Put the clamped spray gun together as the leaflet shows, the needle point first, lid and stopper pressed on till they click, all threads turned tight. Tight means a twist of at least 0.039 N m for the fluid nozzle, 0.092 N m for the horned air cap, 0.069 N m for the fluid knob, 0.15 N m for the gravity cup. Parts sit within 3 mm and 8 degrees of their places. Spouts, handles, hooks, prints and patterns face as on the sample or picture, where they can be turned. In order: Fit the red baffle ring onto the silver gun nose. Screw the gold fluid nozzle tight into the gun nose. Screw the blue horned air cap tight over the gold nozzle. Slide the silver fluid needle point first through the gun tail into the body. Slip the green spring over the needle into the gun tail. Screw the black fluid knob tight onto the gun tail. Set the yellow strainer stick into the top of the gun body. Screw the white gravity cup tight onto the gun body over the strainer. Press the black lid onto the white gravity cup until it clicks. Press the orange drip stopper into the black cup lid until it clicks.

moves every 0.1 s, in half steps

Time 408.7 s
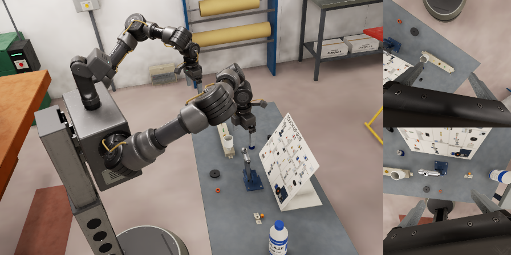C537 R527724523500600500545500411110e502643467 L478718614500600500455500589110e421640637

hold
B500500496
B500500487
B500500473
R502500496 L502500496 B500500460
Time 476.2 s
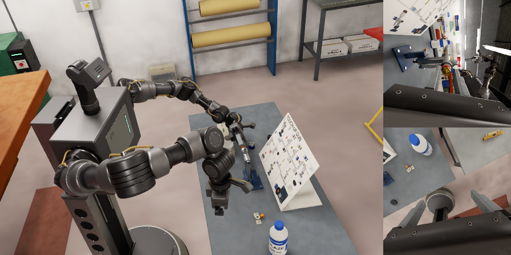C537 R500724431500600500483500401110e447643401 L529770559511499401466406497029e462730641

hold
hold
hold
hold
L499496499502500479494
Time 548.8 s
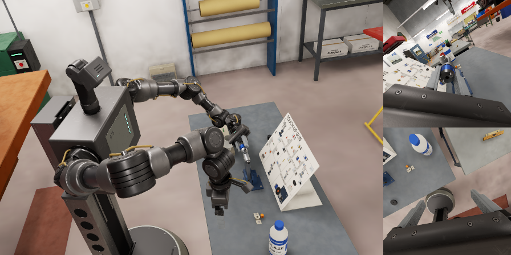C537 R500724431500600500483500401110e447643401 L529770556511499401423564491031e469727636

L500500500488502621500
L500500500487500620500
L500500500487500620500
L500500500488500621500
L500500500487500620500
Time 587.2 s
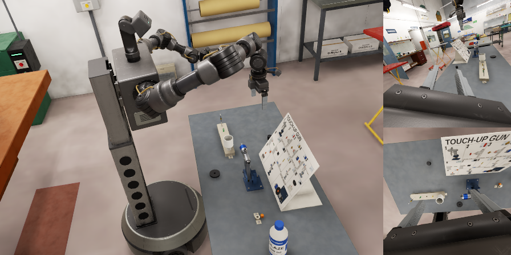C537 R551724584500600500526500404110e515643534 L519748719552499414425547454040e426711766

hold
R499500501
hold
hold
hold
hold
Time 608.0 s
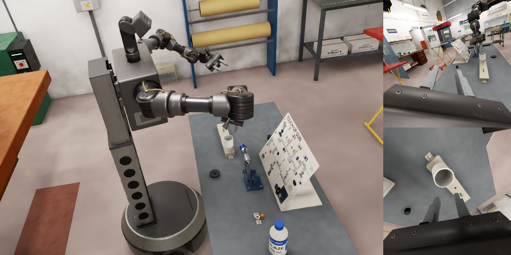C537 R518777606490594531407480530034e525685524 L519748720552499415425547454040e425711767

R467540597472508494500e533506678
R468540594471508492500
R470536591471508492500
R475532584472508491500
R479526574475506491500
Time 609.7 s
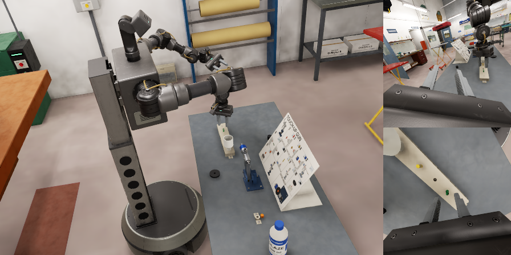C537 R509792634500600500409500541034e524691584 L519748720552499415425547454040e425710766

R500506500
R499516499
R497524500
R497530500
R500528500
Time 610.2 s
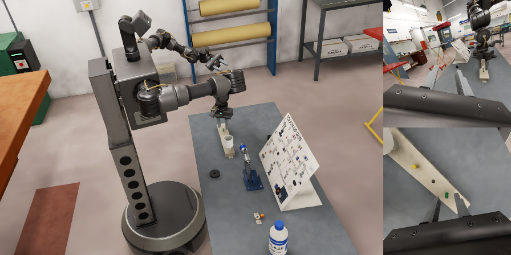C537 R509797634500600500409500541034e524695584 L519748720552499415425547454040e425710766

R501522499
R500512497
R500504500
R500502500
R500500500500500500472
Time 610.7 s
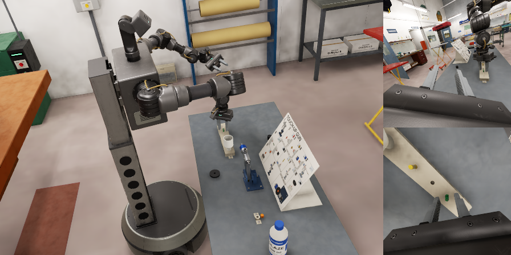C537 R509799634500600500409500541034e523697585 L519748720552499415425547454040e425710766

hold
hold
hold
hold
hold
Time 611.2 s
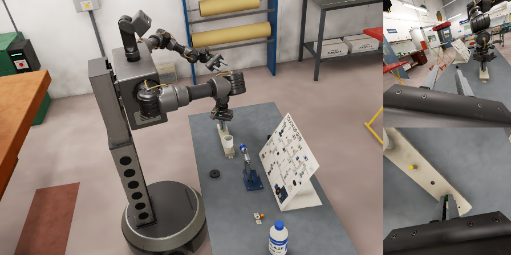C537 R509799634500600500409500541007e523697585 L519748720552499415425547454040e425710766

hold
R500494500500500500497
R500488500
R500476500
R500470500
R499472499
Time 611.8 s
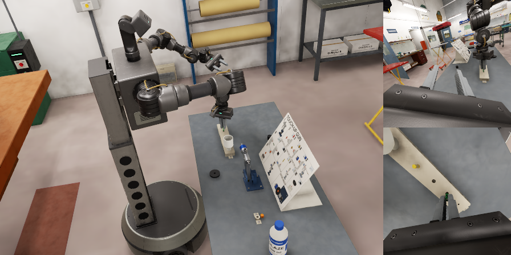C537 R509795634500600500409500541007e524694584 L519748720552499415425547454040e425710766

R499482499
R500490500
Re500492506
hold
hold
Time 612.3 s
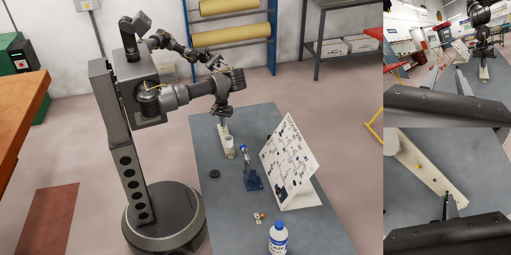C537 R509793634500600500409500541007e524692584 L519748720552499415425547454040e425711767

hold
R506494486506502500500
R514486471511504500500
R524478453518506502500
R530474441524508505500
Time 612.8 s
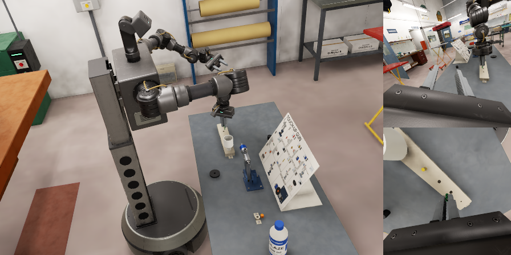C537 R511790630499600507410497543007e527690574 L519748720552499415425547454040e425711767

R536468427530510505500
R539462416534510507500
R541456409535510505500
R541454406534510507500e470494311
R540452405531510507500e454492320
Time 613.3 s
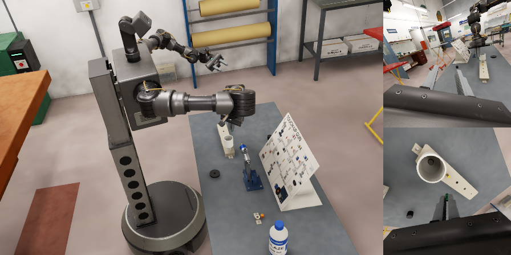C537 R521781609497594534414480547007e527689530 L519748719552499415425547454040e425711767

R537452405529508508500e441490336
R537450405529508508500
R535452403529508508500
R535452401528508509500
R534452402527506508500
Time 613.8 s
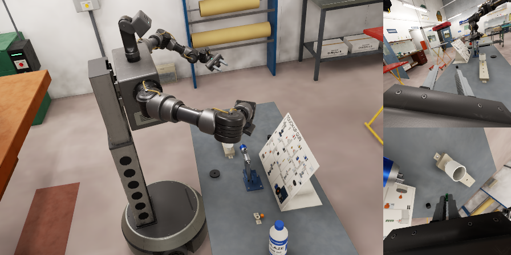C537 R530769585494582556420462546007e509688494 L519748719552499415425547454040e425711766

R533454401527506508500
R530456400528508509500
R528460396529508511500
R524462395532506511500
R520468393532506511500
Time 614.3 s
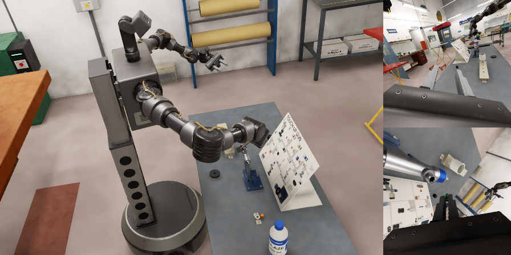C537 R537758560492565575426446539007e490690475 L519748720552499415425547454040e425711766

R517474393534506512500
R512484396535506514500
R507494400536506515500
R500508409538504517500
R495518419539504515500
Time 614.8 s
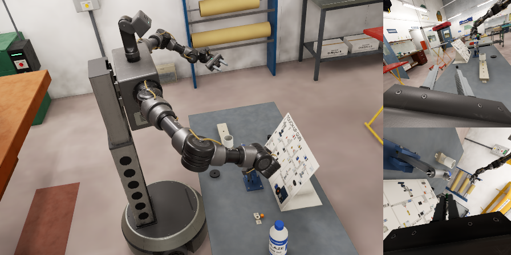C537 R540755534490539592435428523007e483694470 L519748720552499415425547454040e425710767

R490524440534502512500
R487528457528502512500
R488528467524502511500
R485532470524502511500
R482538473524500511500e493576513
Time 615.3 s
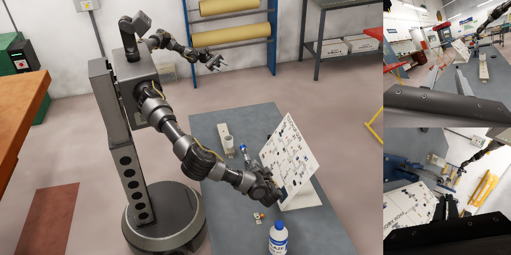C537 R537761523489514598443418505007e482706471 L519748720552499415425547454040e425710767

R478544480522500509500
R478546491518502508500
R484534504514502506500
R490518515
R495504518
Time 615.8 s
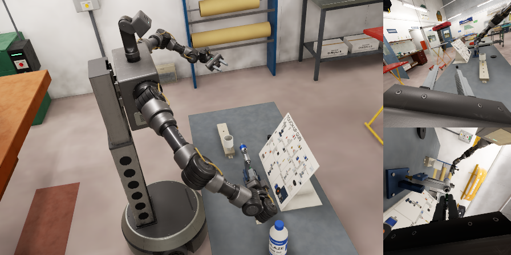C537 R533770521489499599448415494007e480720475 L519748719552499415425547454040e425710767

hold
hold
R500500500
hold
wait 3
R500500503
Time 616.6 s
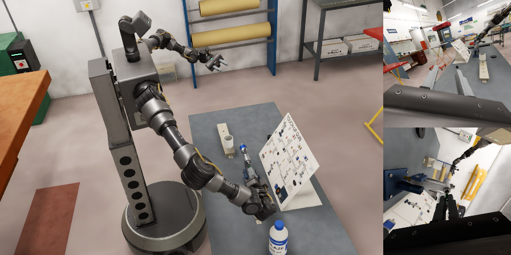C537 R533770523489499599448415494007e480720474 L519748720552499415425547454040e425710767

R500500506
R501500510
R500500511497498500500
R501498513
R500498511
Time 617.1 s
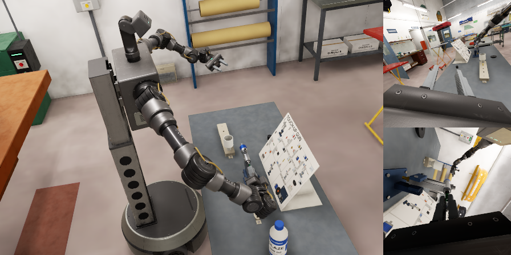C537 R533770525489501599448415495007e481719474 L519748720552499415425547454040e425710767

R500500511
R498500510
R498500510
R498500510
R500500511
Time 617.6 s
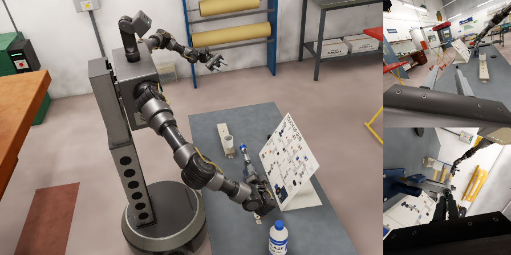C537 R533770528489501599448415495007e480719474 L519748720552499415425547454040e425710767

R498500513
R498500513
R500500514
R500498511
R500498511
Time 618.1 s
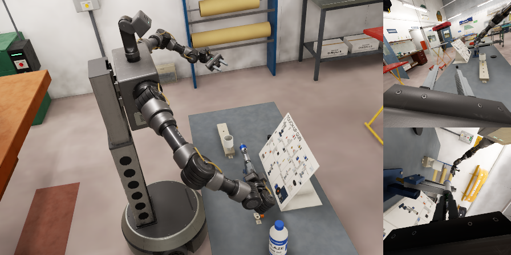C537 R533770531488501599448415495007e480719474 L519748720552499415425547454040e425710767

R500500511
R500500511
R498500510
hold
hold
R500500503
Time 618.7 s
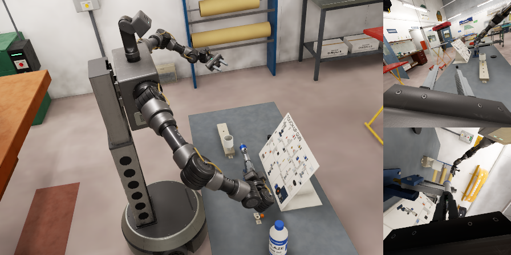C537 R532770532489501599448415495007e480719474 L519748719552499415425547454040e425710767

hold
R500500503500500500509
hold
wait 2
R500500497
R502500484
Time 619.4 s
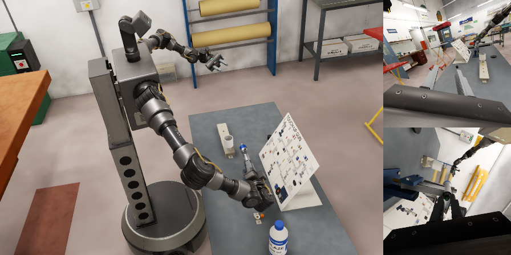C537 R532770533489501599448415495016e480719474 L519748720552499415425547454040e425710767

R505498470
R514494474496500498500
R523486489489500497500
R534478512480500497500
R536474529473500495528
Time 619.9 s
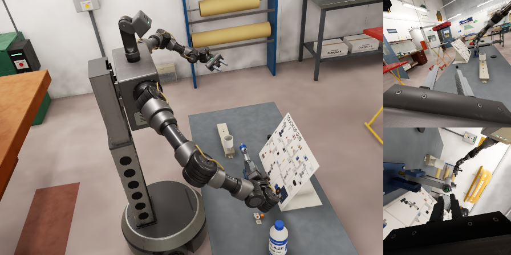C537 R537768529489508599447415500016e483714474 L519748719552499415425547454040e425710767

R537474545466500493500
R534476553462500492500
R531476565462500492500e525440506
R526478574459498492500
R522482587456498492500
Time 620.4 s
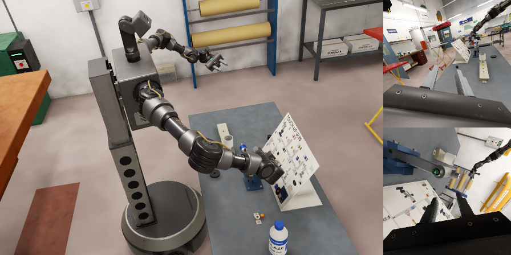C537 R545762543490538592442423525044e489699475 L519748720552499415425547454040e425710766

R518488595456498492500
R514496602459498492500
R511504608459498492500
R511512611459498492500
R512518612459498492500
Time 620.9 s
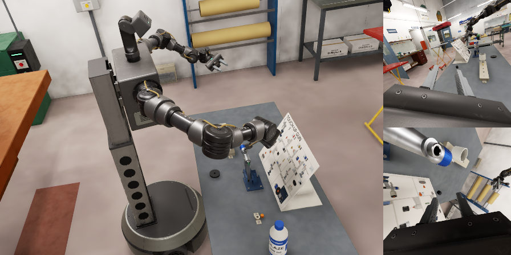C537 R548762569492568573436440549044e502692485 L519748719552499415425547454040e425710766

R512528609458496493500
R515536607458496493500e588478620
R521542601458498493500e582478640
R527548596461498493500e572482652
R533552587461496493500e562492662
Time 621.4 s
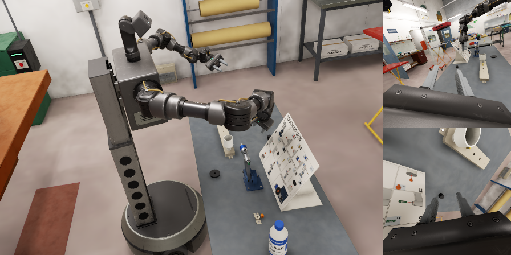C537 R553771595495590544432464564044e522687516 L519748720552499415425547454040e425710767

R537560577458496493500
R545558568458496493500
R549560558459496495500
R551558545462498495500
R551556534468498495500
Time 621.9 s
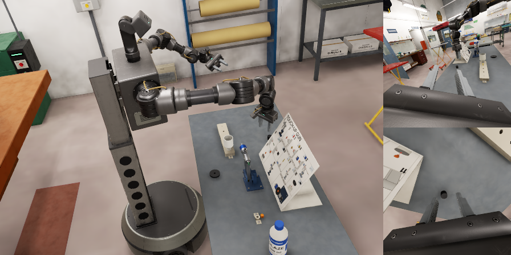C537 R564785611498599511429491569044e529690560 L519748720552499415425547454040e425711767

R540550522477498497500
R531544512489498497500
R517538503494500497500
R507530499
R501518499
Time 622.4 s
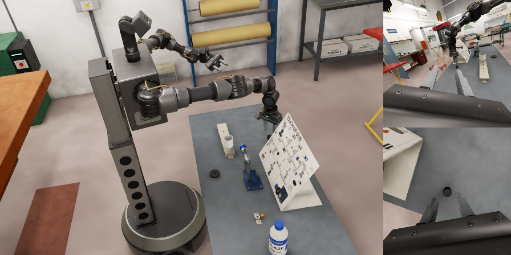C537 R570796614500600499428500569044e524700581 L519748720552499415425547454040e425711767

hold
hold
hold
hold
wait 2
R500502500
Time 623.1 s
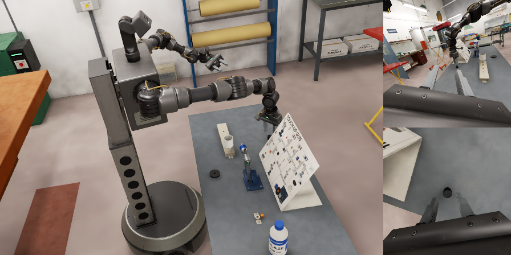C537 R570797614500600500428501569044e524701581 L519748720552499415425547454040e425711767

R500506500
R497514500501500501500
R497520500
R499528499
R500532500
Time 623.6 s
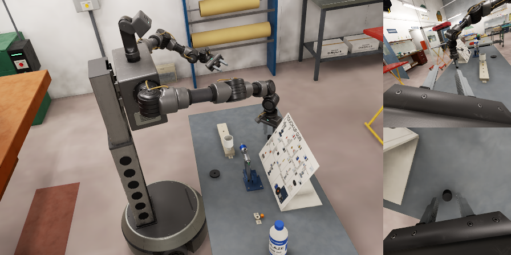C537 R570801614500600500428500569044e523704582 L519748720552499415425547454040e425711767

R500530500
R500526500
R500518500
R500510500
hold
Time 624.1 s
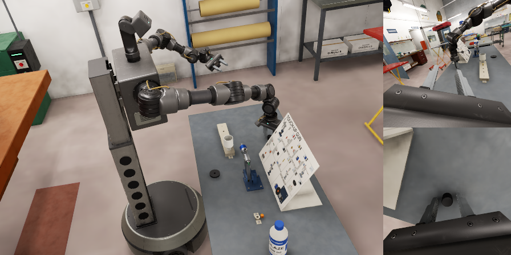C537 R570806614500600500428500569044e522709585 L519748720552499415425547454040e425711767

hold
R500500500500500500473
hold
hold
hold
hold
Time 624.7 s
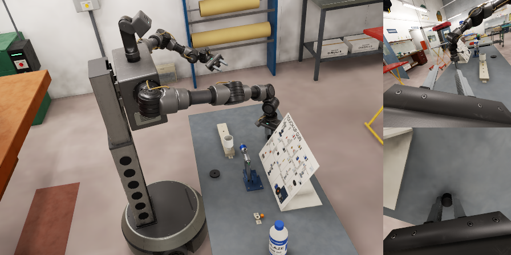C537 R570806614500600500428500569023e521709585 L519748720552499415425547454040e425711767

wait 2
R500496500500500500493
R500490500500500500504
R501480499
R500476500
R501478499
